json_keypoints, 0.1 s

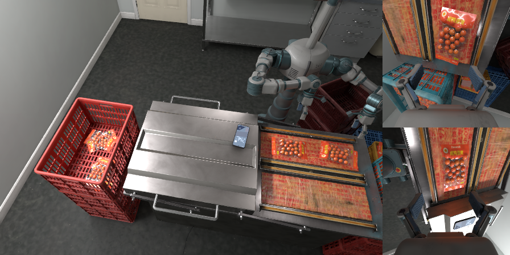R 368 12 1074, 35 -1 -94, 94 1 35, 96. L 441 329 1066, 33 -1 -95, -95 2 -33, 96. Base. Camera 1385 -480 2268, -56 -10 -82, -18 98 0
{"right": {"points": [326.3, 12.6, 1186.2, 313.4, 11.3, 1053.5, 422.2, 12.1, 1093.7]}, "left": {"points": [401.7, 329.9, 1179.5, 386.0, 330.3, 1047.2, 495.6, 327.7, 1085.0]}, "base": [0.0, 0.0, 0.000]}

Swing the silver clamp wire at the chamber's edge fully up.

{"right": {"points": [327.0, 4.8, 1186.0, 314.1, 4.5, 1053.3, 422.9, 4.9, 1093.4]}, "left": {"points": [402.8, 322.1, 1181.4, 386.7, 323.3, 1049.1, 496.4, 320.7, 1086.6]}, "base": [0.0, -2.7, 0.000]}
